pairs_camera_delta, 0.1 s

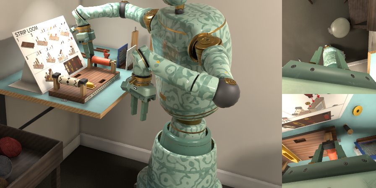R -265 -205 2003, 17 93 31, 35 -35 87, 37. L -8 72 1364, -8 91 41, -62 -36 69, 43. Base. Camera 741, 7 -91 -40

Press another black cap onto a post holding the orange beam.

R: position x=+0 y=+0 z=+0 rotation rx=+0.1 ry=+0.0 rz=+0.0 grip=-10 | L: position x=+0 y=+0 z=+0 | base forward=+0 left=+0 turn_left=+0.0
